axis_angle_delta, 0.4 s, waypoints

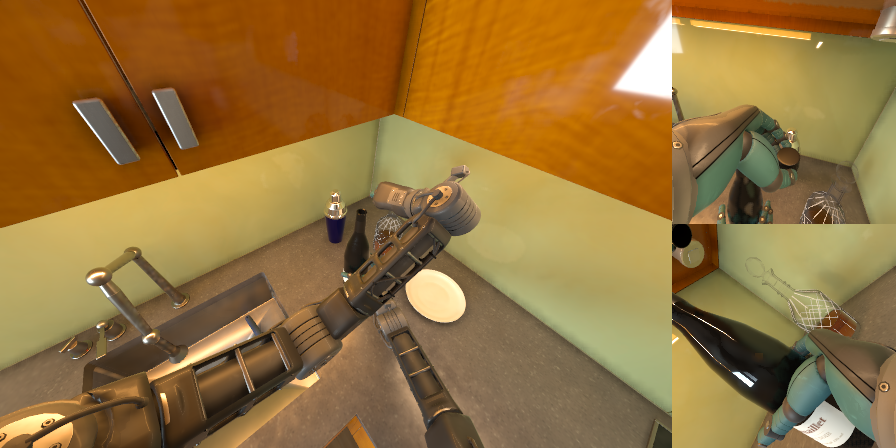R 618 274 123, -3 100 0, 100 3 0, 96, tips 15 -13 122, 21 106 124, 4 106 125, -13 107 122. L 688 221 369, 63 24 -74, 22 -97 -13, 27, tips 15 -26 124, 24 -69 125, 6 -67 125, -10 -43 55. Base. Camera 225 50 741, 57 44 -70, 61 -79 0

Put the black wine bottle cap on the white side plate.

right position: 0.0 -1.9 0.0; thumb: 0.0 0.0 0.0; index: 0.0 0.0 0.0; middle: 0.0 0.0 0.0; ring: 0.0 -0.1 0.0
left position: 3.4 -3.6 -3.8; rotation: 0.01 0.01 -1.00 18.2; gripper: 1.2; thumb: 0.2 -2.0 -0.6; index: -0.1 1.1 -0.3; middle: 0.0 0.8 -0.3; ring: 0.0 0.0 0.0
base: 0.0 0.0 0.0
